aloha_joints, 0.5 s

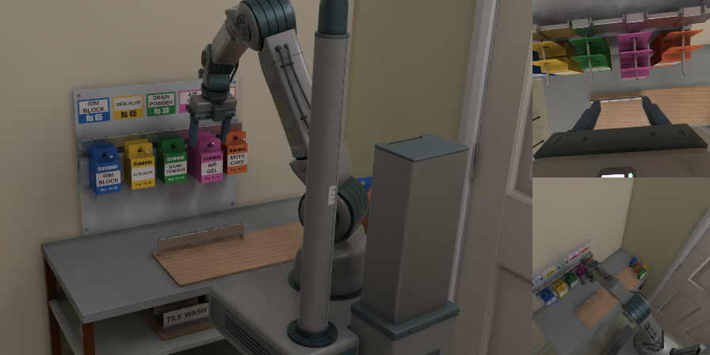R joints -30 22 -41 102 21 47 -15, 592 -28 293, 26 -2 -97, -9 -100 0, 75. Torso joints 533. Base. Camera -882 835 818, 76 -54 -34, -57 -82 3
[-0.516, 0.392, -0.715, 1.781, 0.363, 0.822, -0.254, 0.68, 0.533, 0.000, 0.000, 0.000]

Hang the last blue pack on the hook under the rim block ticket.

[-0.157, 0.450, -0.647, 1.816, 0.498, 0.770, -0.632, 0.68, 0.532, 0.000, 0.000, 0.000]
